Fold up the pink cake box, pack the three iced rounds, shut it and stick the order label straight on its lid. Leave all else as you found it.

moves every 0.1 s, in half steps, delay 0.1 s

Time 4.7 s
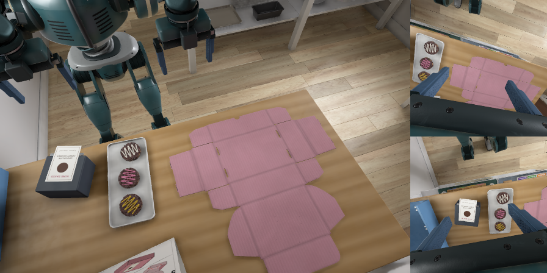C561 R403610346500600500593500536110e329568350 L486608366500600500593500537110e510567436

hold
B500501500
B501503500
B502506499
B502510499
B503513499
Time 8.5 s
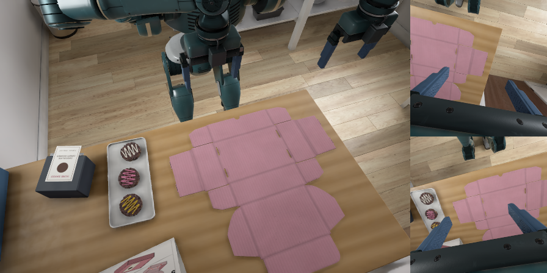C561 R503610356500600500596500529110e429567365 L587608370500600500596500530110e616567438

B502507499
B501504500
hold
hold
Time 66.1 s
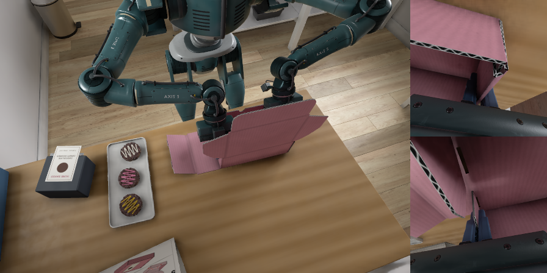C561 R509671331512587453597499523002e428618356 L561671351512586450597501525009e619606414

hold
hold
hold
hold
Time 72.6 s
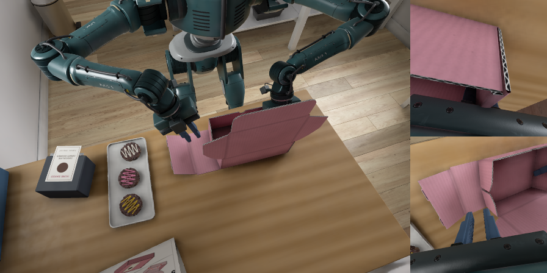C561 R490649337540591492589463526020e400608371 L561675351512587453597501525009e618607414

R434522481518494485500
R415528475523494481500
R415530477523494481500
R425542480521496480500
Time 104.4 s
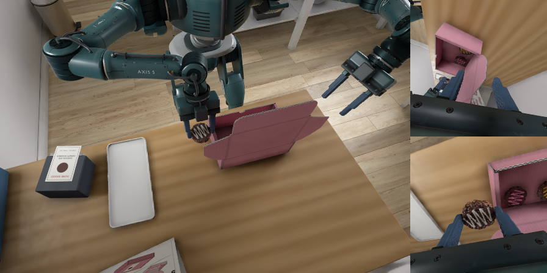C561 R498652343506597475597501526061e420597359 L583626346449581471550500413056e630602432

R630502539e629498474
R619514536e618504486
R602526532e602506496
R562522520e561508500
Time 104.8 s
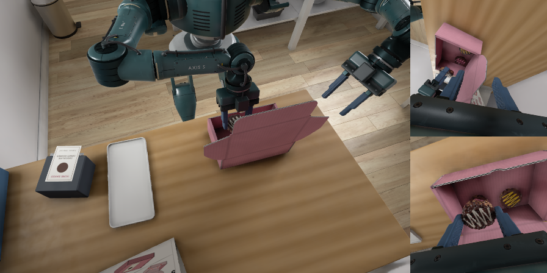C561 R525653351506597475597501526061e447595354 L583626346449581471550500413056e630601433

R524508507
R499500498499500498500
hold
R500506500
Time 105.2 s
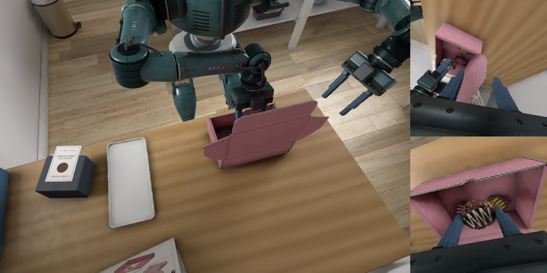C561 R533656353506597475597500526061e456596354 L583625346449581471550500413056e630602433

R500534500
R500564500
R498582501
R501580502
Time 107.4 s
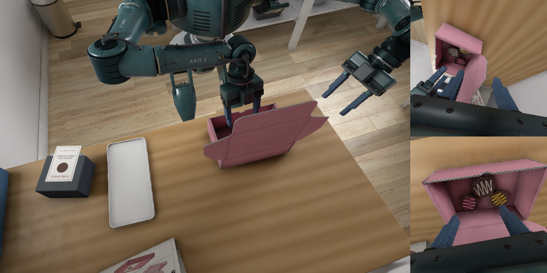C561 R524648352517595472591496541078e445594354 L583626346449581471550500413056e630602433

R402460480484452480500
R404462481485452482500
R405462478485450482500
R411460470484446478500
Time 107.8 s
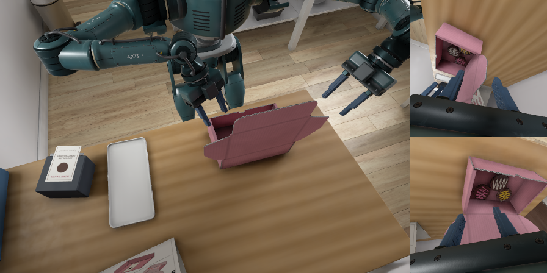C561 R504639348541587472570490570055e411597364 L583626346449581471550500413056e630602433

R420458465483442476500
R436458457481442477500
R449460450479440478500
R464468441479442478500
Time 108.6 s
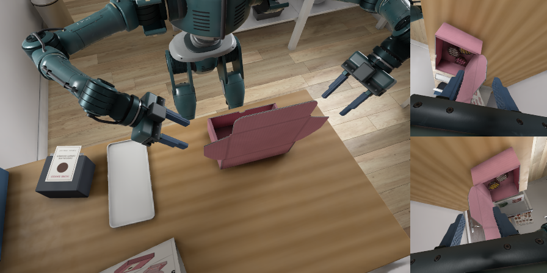C561 R488627325577564499502499600055e392607378 L583626346449581471550500413056e630602433

R500500500498500501500
hold
hold
hold
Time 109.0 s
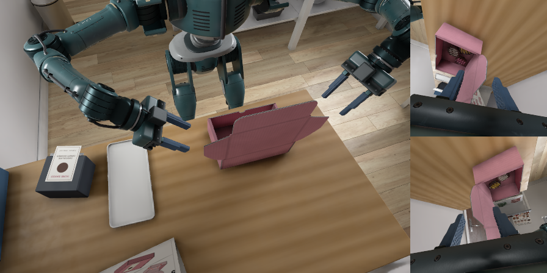C561 R488627324577564499501500600055e394607376 L583626346449581471550500413056e630602433

R513496502500498500500
R527496499500496500500 L497504499
R542514498 L485522488
R549534500 L469542479
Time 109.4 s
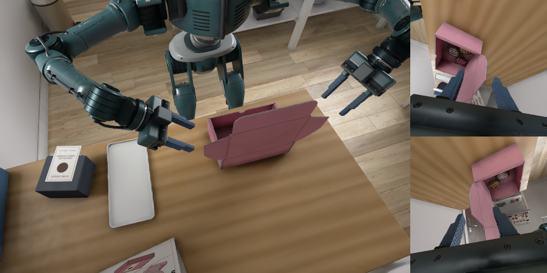C561 R492626324577564500499500600055e395607375 L582626346449581471550500413056e630602432

R554546502 L462554475500502500500
R549544502500500500460 L465552480500500500460
R533528503500504500460 L480532490498496501460
R512508504500508500460 L491512499498492501460
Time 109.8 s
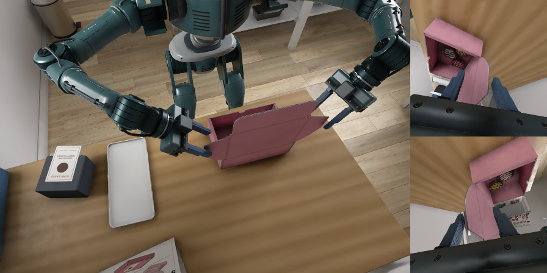C561 R502635324577564501499499600051e401610370 L575637342449581471550501413049e628605428

R500500506498512501460 L496500506500488500460
R499500504498514501463 L496500506500486500465
R500500506500516500500 L498500505500484500500
R501498508500516500500 L496500506500484500500
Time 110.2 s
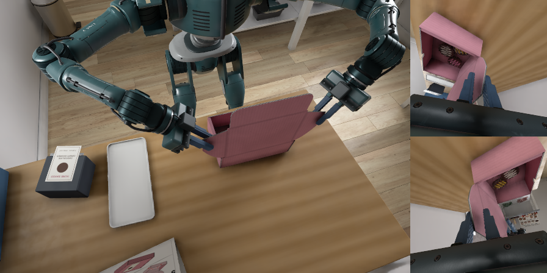C561 R503636325576564493509500600015e400610371 L574637342452581466557500418013e629606429

R500498506500510500500 L498498505500490500500
hold
L504500499500498500500
hold
hold
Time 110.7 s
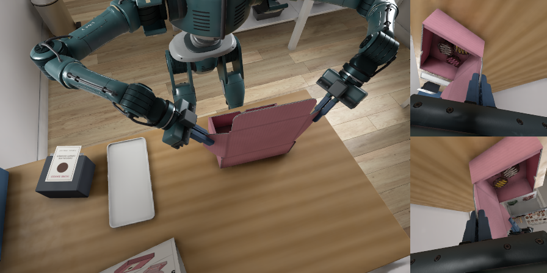C561 R503635327576564489514500599002e398609372 L573637343454581464562500421003e629605431

R501500502500524500500 L498498505500476500500
R505500507498544501500 L492498507500454500500e510484522
R510500511496554501500 L489500506498442501500e505480515
R515502507498556501500e509498490 L487500500497440499500e498476501
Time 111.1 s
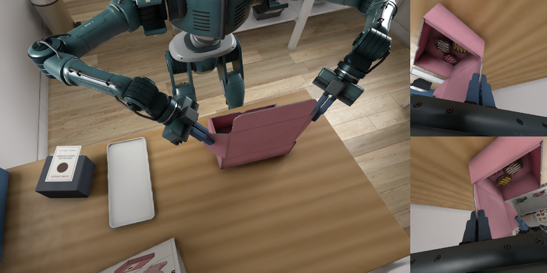C561 R504636327573564478529500596002e397607373 L572637344460581457573500432003e630604433

R521504499497560499500e531510472 L485502493497438499500
R525502493496562499500 L482500485496434499500
R531502491493562498500 L478502480494434500500
R535504490492560496500 L479504478491436499500
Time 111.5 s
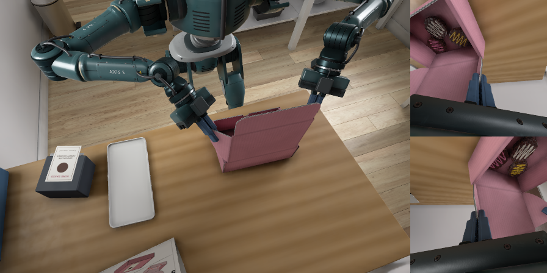C561 R508636328558563447567501574002e402608369 L569637343484580442596499472003e629600431

R535506490492556494500 L477504478489442500500
R533506492492550494500 L476504481487448500500
R532506499491544493500 L476506485487454500500
R527508505488538491500 L475506490485462501500e459498451
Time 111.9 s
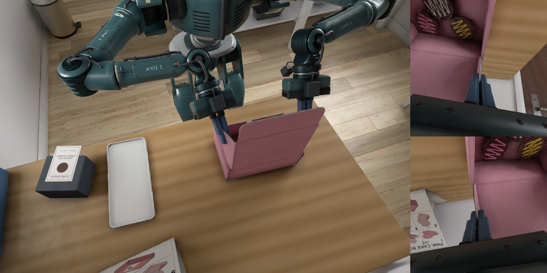C561 R513637326532557424592501539002e422610358 L566638339512575435599499517003e621598418

R517512513482522491500 L479512501480478498500e477506472
R507518519475502494500 L483518512474496492500e495512491
R502524523470494494500 L486522520469506490500
R500526525468494494500 L486522520468508488500
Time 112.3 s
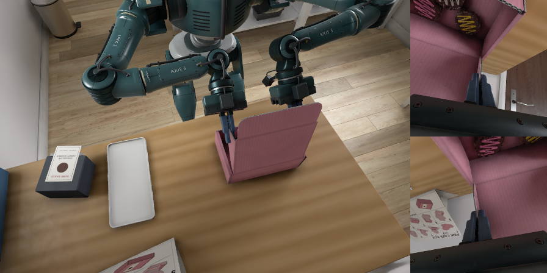C561 R516639327519544412598498520002e433614355 L563641338527565429593503537003e616599411

R502528525468494494500 L487524517470506487500
R504530522468494494500e509526501 L486526515471506489517
R504526518480494497500e509518501 L487520511480506492500
R503520509 L494508506
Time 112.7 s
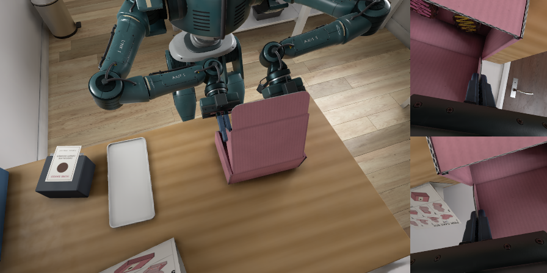C561 R515643331522520405597496522002e434621355 L561645342529544415594504535008e616606411

L492484526501508496500
L484456557506516494500e521466522
R500512500503500503500 L488432562513534489500e542440557
L498416547522554484540e564426604
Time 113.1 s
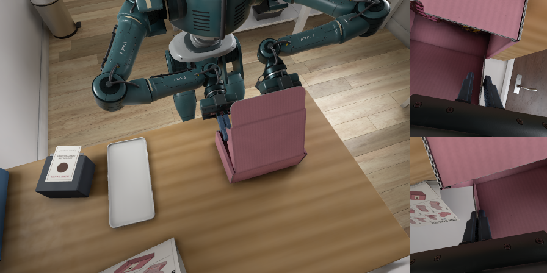C561 R515644332524516404597495524002e434622356 L559643348526542413596502529020e618605413

R499512498 L506416530527564480540e567434629
L509416518527568480540e552444628
L503424501525568481539e527454594
L494430483524564483500e507458549
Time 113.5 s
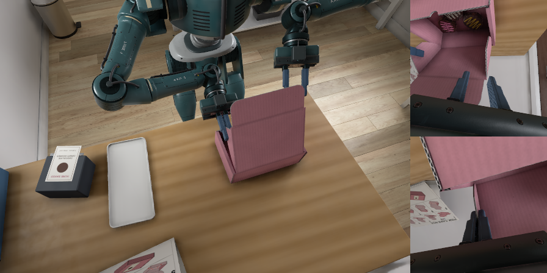C561 R515645333525515404597495524002e434622356 L560625356496555416598486486040e630591436

L489438468522562484500e488462502
L484440455521564482500e477468466
L479446446523564481500
L465458436523564481500
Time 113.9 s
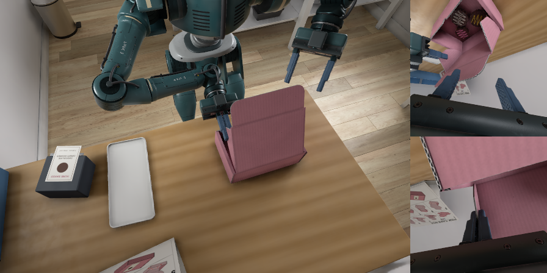C561 R515645333525515404597495524002e434622356 L558611350469569434579480442070e628583439

L449472427521562482500
L438490420517552483500
L432508422512542487500
L429530432509530490500e409508416
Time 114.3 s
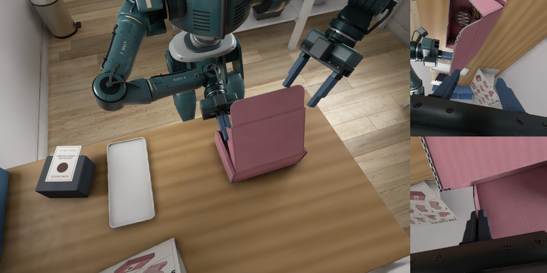C561 R515645333525515404597495524002e434622356 L548604336456582463544483412070e613579416

L438546450509520495503e422512436
L459550485512510498500
L482544515514502504507
L494546525519500506500
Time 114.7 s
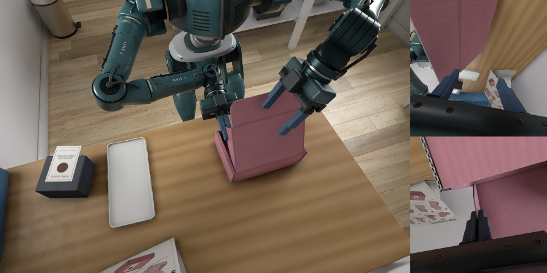C561 R515645333525515404597495525002e434622355 L535612326455586478527490404073e597582402

L498552518524498507508
L496554514526498508500
L496558514526500508507
L498566507528500507500e485534482
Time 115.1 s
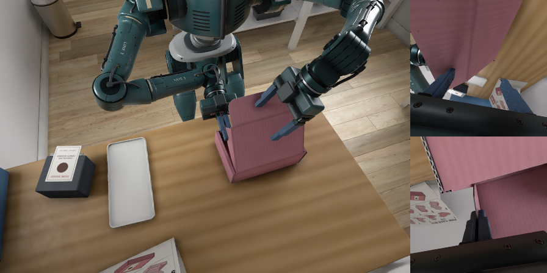C561 R515645333525515404597495524003e434623356 L534621331450586492528507404089e598588400

L502566499527500505500
R498504494504502505500 L506566487525500506500
R499504496 L506564481523500505489
L504548486516500503500
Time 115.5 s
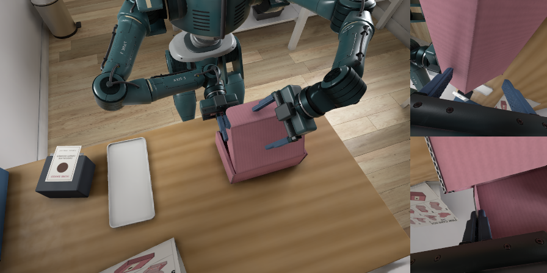C561 R515646333525515404597496524002e434623356 L534632331444582510526529408096e593595395

L500530494508498499500
L501522497504498499500
L501522497502498499500
hold
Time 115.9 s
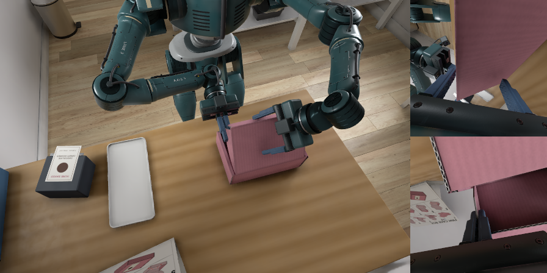C561 R515646332524516404597496524002e434623356 L534638331442579519525540412087e587600392

hold
hold
R500502500504500501514
hold
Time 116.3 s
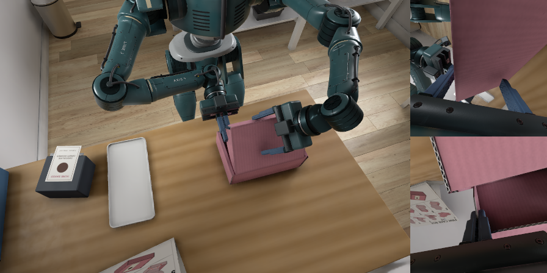C561 R515646332524516404597497524002e434623356 L533639331441578521524541412087e587601392

R502500499
hold
R498498507503502501500
R489492542510500503500
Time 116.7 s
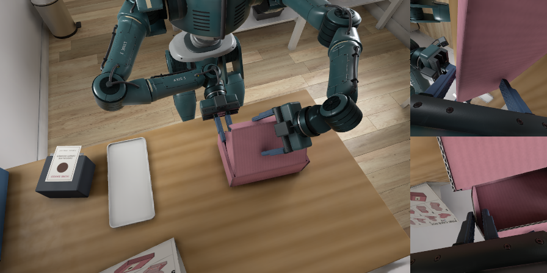C561 R515646333524517405597496524016e434622356 L534639331442579520525540412086e587601392

R475486568519500506500
R444482541536498511500e448472510
R420482496550498516500e394444523
R411474470552498516500
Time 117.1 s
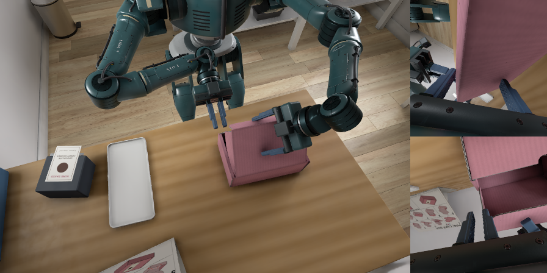C561 R507643341523536410597498524016e431621356 L534639331442579519525540412086e587601392

R419468463546494518500 L502508499497500497500
R432468465532484529500 L505516507485502493500
R447474470517472541500 L506526517471504491495
R463482479501462551500 L507530519464504489500e570488537
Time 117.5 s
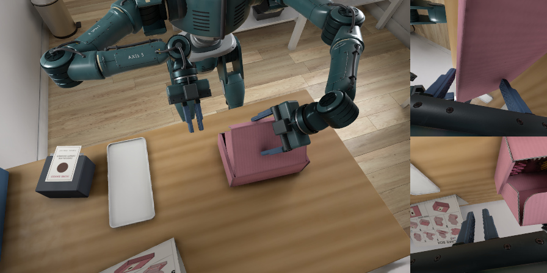C561 R491636334520563425594508533016e407609365 L534641332444582515525533409085e590601393

R476488485491454554500 L504532518464502489495e559486534
R481492490485452554500 L502532512464502489500
R481492490483450555500 L502534512467500490496
R484490491484450557500 L501534510467500490500
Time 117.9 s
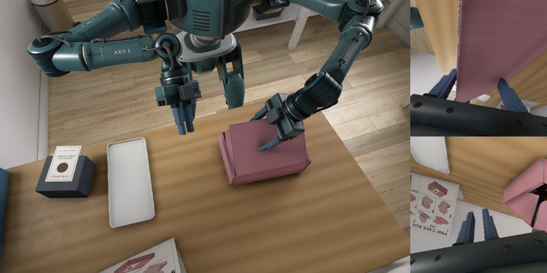C561 R486634332520566427569544558016e401604370 L534646335450586493525506403076e603598400

R482490491486450556500 L501534508467500490500
R483490489486450556500e483484517 L501536508467500490500
R483490489485450554500e483482519 L501534508469500492500
R484490491485452554500 L500522506483502493500
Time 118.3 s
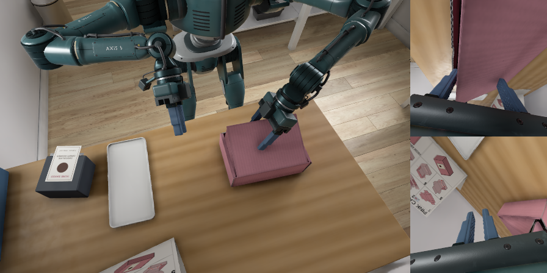C561 R482631330520565427521570568016e397601373 L533652337456585471525480405076e610598406

R484492491486456550500
R489494493490472531500 L501504502502500499500
hold
hold
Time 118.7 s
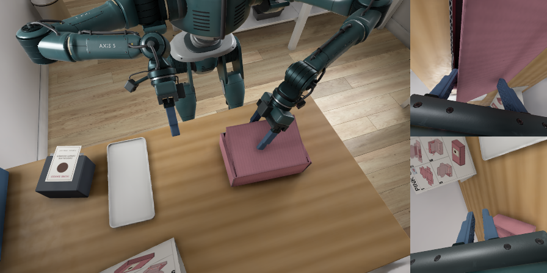C561 R480630328520564426483577562016e394600377 L533654337457584466524475406076e611597408

L501504502504500501504
L501504504516502503500
L502504506530504506507
L500508506539506509500
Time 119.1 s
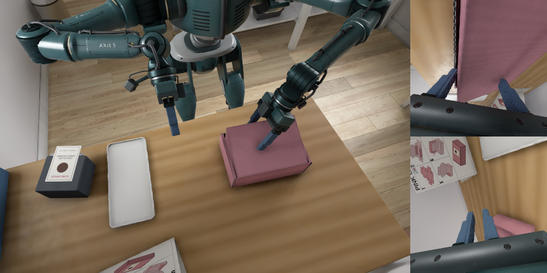C561 R480630328520564426483577562016e394600377 L533654338455585473524482405086e611598407

L499510504541504509500e472518476
L499514504541502509500e467520471
L501516502539500508500e464524470
L500514500525500506500e474514480
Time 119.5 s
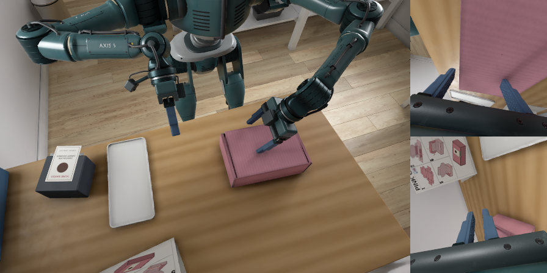C561 R480630328520564426483577562016e394599377 L534655339449586498521511403089e606602402

Le488504491
hold
hold
hold
R450506503498504501514 L516472498501500497500
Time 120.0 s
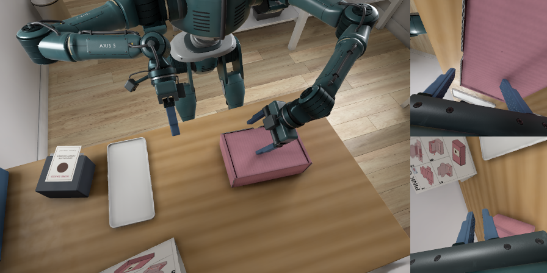C561 R480630328520564426483577562016e394600377 L534655339448585504521517404088e603603400

R399510508496508499500 L537438496500500494460
R374510515496508499500 L566434489494500489460
R376510516496508499500 L589460488491502486460e525470523
R380512515496510499500 L607476484490502484460e525472523
